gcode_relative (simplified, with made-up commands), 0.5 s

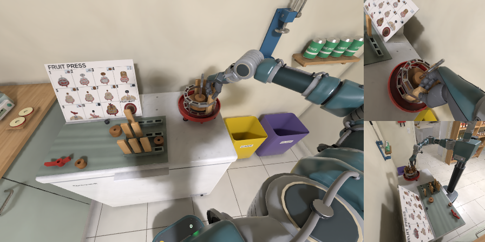R 502 -391 181, 1 3 -100, 99 11 1, 7, tips 15 35 124, 24 57 126, 6 58 125, -10 40 63, -21 38 55. Base. Camera 121 -41 601, 56 -29 -77, -46 -89 0

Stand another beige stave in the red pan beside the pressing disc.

G91 G1 X0.4 Y-0.4 Z-7.7 A0.0 B0.0 C0.0 S5.4
M100 (thumb) -2.6 -18.6 5.9
M100 (index) 1.8 9.4 3.0
M100 (middle) 0.4 8.0 3.4
